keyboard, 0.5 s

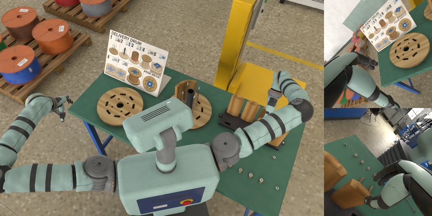R 506 1074 696, 0 100 0, -48 -1 -88, 35, tips 13 15 104, 18 63 105, 3 63 105. L -443 942 650, 0 100 0, -16 0 -99, 81, tips 13 10 103, 18 -89 104, 3 -90 105. Base. Camera 1289, -1 82 57, 100 1 0

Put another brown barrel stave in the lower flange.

R> d4 f3 s3 e1
